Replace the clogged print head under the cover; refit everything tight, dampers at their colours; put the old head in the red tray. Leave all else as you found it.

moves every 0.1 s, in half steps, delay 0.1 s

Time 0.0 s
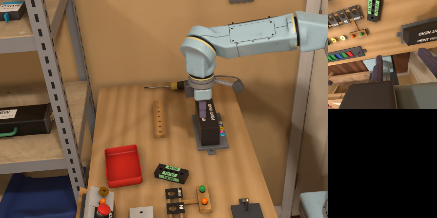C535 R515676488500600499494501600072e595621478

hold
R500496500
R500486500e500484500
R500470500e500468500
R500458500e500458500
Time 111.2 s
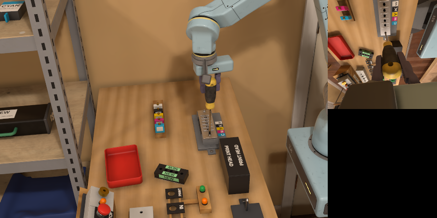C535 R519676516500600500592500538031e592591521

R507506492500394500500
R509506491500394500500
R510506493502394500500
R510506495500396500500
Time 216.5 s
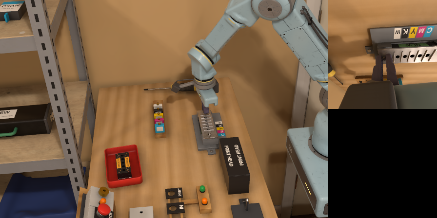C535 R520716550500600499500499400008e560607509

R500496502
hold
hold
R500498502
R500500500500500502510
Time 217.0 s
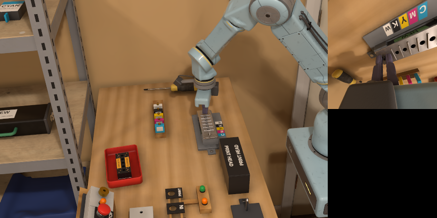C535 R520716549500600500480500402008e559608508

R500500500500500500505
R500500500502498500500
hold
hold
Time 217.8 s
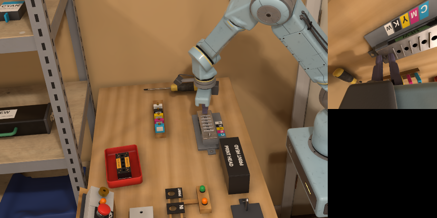C535 R520714550500600500480500402013e561607508

R497460512498454500500
R493478518500412498500
R491488523500392498500
R492492527498390498500
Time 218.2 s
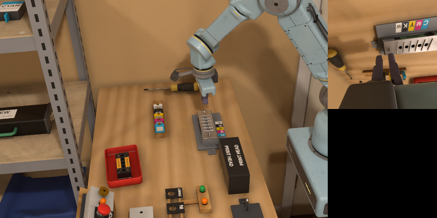C535 R519707554500600500535500406013e566603515

R492494529498390500500
R490494529500388500535
R490494531500388500500
R490496531500388498500
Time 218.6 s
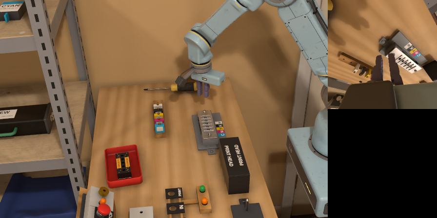C535 R517706560500600500593500463021e568602525

R490496533498392498500
R490496533498392498500
R490500535500396500500
R490500535500396500500
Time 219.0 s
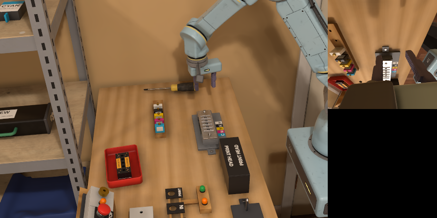C535 R515705569500600500586500551048e568603535

R490500535500394500500
R490502535500396500500
R488504539500402500500
R487506547498410500500
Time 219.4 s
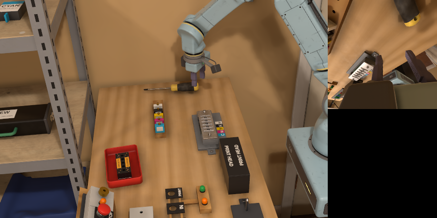C535 R513706576500600500536500593048e569605545

R484512561500440500500
R481520575500476500500
R484526559
R492526531
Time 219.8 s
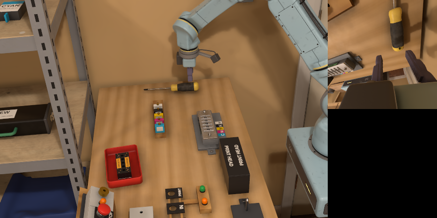C535 R509710590500600499509501600048e565612555

R498514504
R500506500
hold
hold
hold
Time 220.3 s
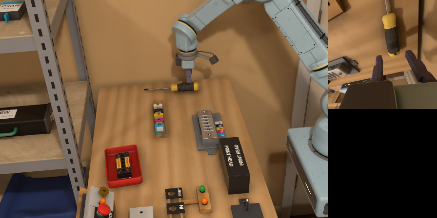C535 R509711590500600500509500600048e564613556

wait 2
R500522504500498500500
R499544508500496500500
R499554508
R500550504
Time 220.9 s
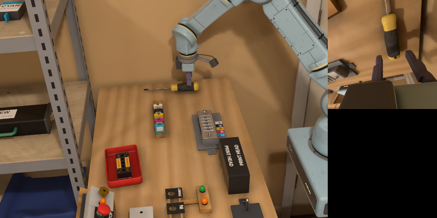C535 R508718591500600500507500600048e561616559

R500540506
R501526510
R502514508
R500504502
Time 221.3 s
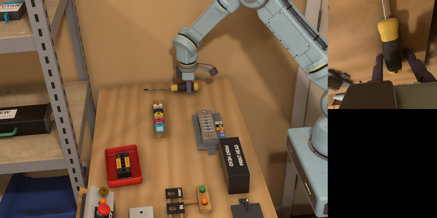C535 R509725593500600500508500600048e559620561

hold
R498500500500500500481
hold
R500500500
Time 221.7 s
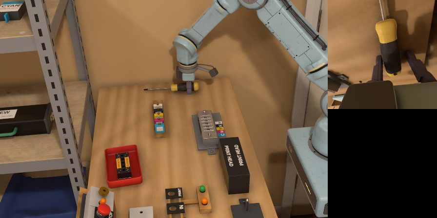C535 R509725593500600500508500600035e559620561

hold
R500500500500500500492
hold
hold
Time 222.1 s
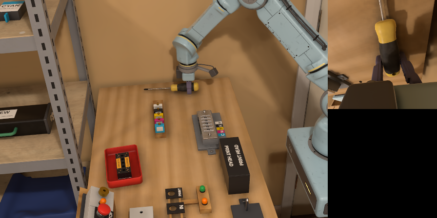C535 R509725593500600500508500600033e559620561

R500500500500500500504
hold
hold
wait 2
R502472498499500492500
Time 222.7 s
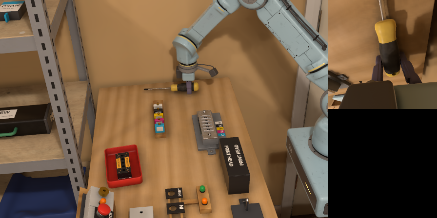C535 R509725593500600500508500600033e559620561

R506444494499498482500
R521426477500496470500
R534422462499492460500
R537424452499490454500
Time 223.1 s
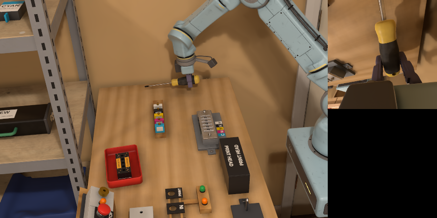C535 R512713590517599500506500600033e559616553

R537430448499490452500
R533438446499490450500
R527450446499492450500
R513466453501492454500
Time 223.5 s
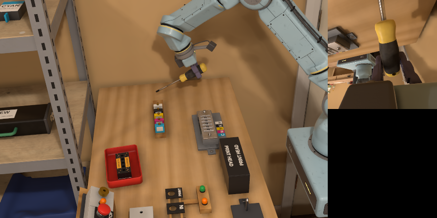C535 R519699578550587501498500600033e555615544

R502482462501494460500
R490496473500496472500
R483504483501498486500
R483498491500498500500
